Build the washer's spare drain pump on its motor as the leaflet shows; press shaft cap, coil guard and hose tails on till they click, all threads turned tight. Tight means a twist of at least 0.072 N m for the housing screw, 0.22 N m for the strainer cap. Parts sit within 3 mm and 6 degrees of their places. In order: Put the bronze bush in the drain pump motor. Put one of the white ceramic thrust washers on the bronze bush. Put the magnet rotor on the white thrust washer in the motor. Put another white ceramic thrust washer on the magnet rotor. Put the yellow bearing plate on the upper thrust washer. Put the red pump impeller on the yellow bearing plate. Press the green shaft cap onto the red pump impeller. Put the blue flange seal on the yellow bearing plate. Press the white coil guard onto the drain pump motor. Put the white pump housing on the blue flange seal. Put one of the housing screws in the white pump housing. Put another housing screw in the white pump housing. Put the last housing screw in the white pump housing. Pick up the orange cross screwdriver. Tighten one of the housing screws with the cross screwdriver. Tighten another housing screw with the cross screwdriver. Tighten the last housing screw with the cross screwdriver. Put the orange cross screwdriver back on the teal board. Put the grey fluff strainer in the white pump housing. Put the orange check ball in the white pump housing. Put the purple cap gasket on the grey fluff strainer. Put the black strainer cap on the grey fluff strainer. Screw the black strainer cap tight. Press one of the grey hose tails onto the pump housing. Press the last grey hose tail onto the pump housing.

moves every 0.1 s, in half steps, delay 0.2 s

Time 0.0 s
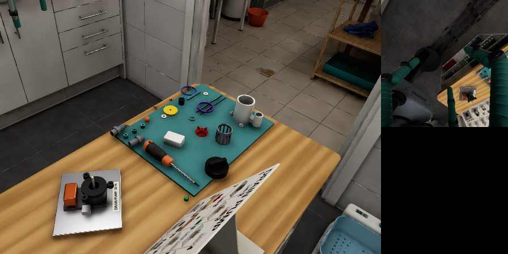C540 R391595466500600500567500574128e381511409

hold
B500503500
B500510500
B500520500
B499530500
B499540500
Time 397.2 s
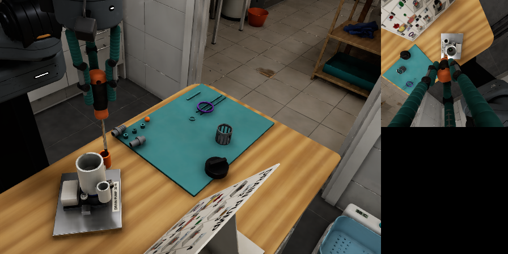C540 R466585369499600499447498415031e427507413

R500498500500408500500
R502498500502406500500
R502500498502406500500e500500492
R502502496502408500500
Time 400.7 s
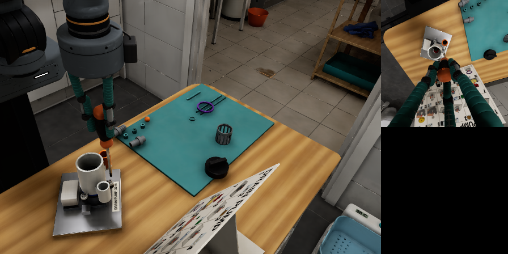C540 R467604368501600502532498595031e423506399

R496510500508500500500
R496508498
R496508498504500498500
R498508500
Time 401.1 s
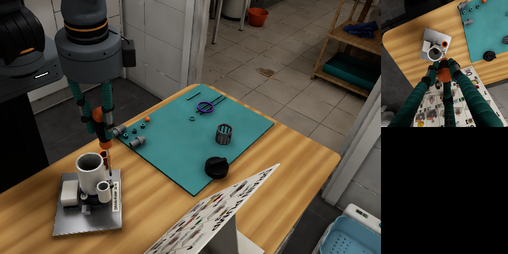C540 R466606368500600506532494595031e424507396

R500506500502500500500
R500506500
R500506500
R500506500
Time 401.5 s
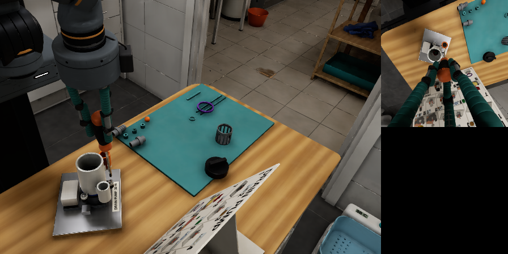C540 R466607368501600508532492594031e425507395

R500506500
hold
hold
hold
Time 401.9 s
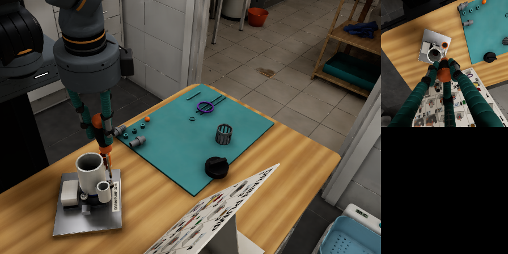C540 R466609368501600509532492594031e426507394

R500492500
R500486500498500500500
R500486502494500502500
R502492504490500502500
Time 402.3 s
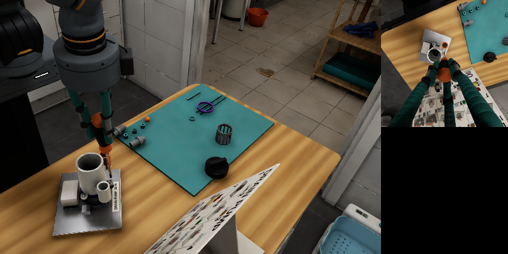C540 R466608368501600508532492594031e425507394

R504498504490500502500
R502502502492500502500
hold
R498502500498500500500
